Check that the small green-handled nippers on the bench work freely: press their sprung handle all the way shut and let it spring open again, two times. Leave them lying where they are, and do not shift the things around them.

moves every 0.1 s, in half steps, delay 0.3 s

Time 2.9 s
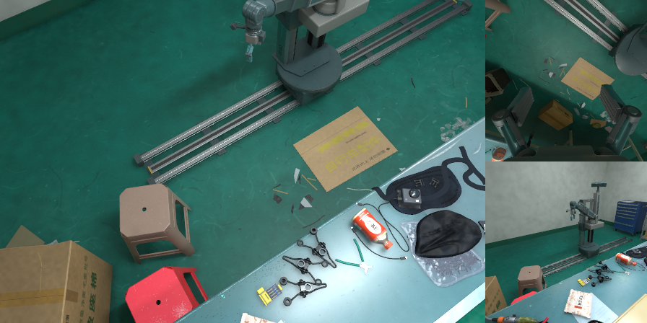C564 R503833549499600500538500593096e517786566

hold
B500498500
B500494500
B500488500
B500481500
B500474500
B500468500
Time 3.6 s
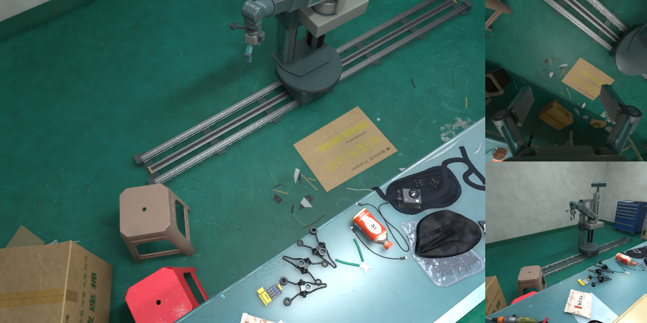C564 R501833547499600500538501593096e515786565

B501463500
B501458500
B500453500
B500448500
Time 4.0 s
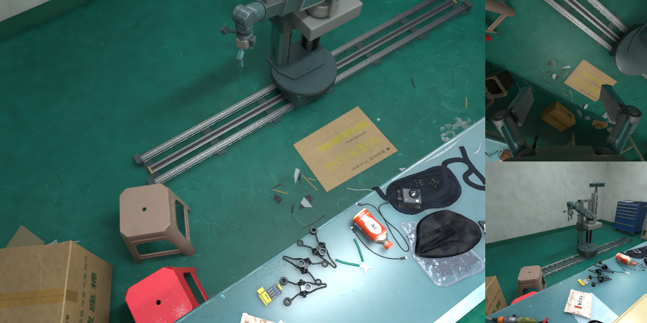C564 R490833540499600500538501593096e504786558

B500444501
B500440501
B501437500
B501434500
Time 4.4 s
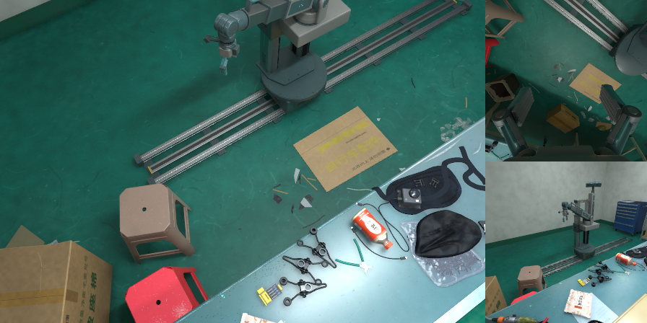C564 R471833528499600500538500593096e485786546

B500432500
B500430500
B500429500
B500428500
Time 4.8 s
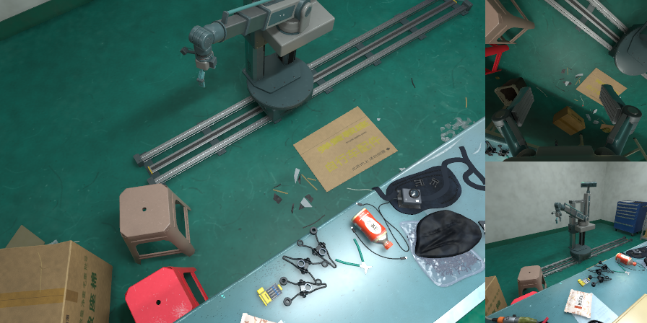C564 R450833514499600500538500593096e468786534

B501427500
B501428501
B500429501
B500430500
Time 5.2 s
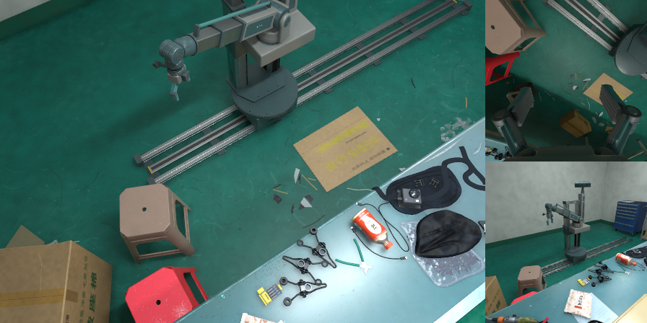C564 R420833495499600500538500593096e434786512

B500432500
B500435500
B500438500
B500442500
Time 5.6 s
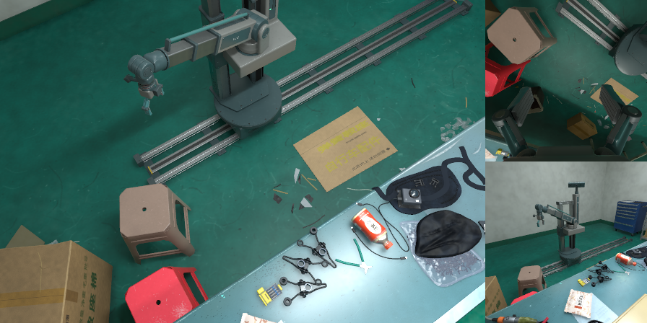C564 R394833478500600500538500593096e409786496

B500446500
B500450500
B501454501
B501460501
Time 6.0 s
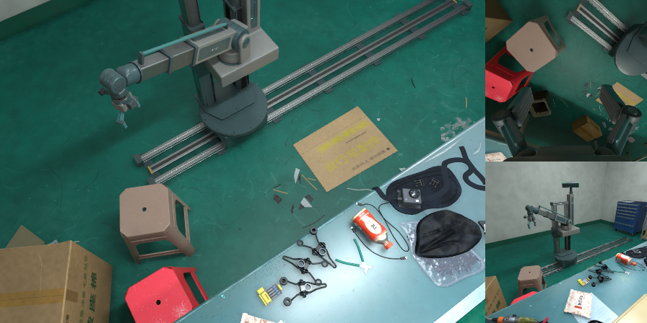C564 R375833465500600500538500593096e392786485

B499466500
B499471500
B501477500
B501483500
